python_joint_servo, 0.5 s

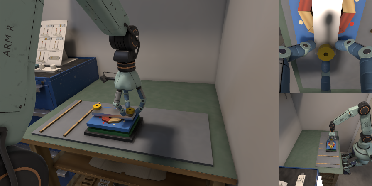R joints 7 8 113 2 48 21, 396 -51 101, 0 0 -100, 87 -49 0, 42, tips 0 -29 147, 25 14 147, -25 15 147. Torso joints 190. Base. Camera -138 -256 417, 87 27 -41, 28 -96 -4
arm.servo_j([0.126, 0.145, 1.980, 0.032, 0.837, 0.361])
arm.gripper.move(0.042)
arm.move_thumb(0.000, -0.029, 0.147)
arm.move_index(0.025, 0.014, 0.147)
arm.move_middle(-0.025, 0.015, 0.147)
torso.move(0.190)
base.move(0.000, 0.000, 0.000)

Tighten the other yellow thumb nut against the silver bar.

arm.servo_j([0.129, 0.094, 1.965, 0.032, 0.903, 0.360])
arm.gripper.move(0.049)
arm.move_thumb(0.000, -0.034, 0.147)
arm.move_index(0.030, 0.017, 0.147)
arm.move_middle(-0.030, 0.017, 0.147)
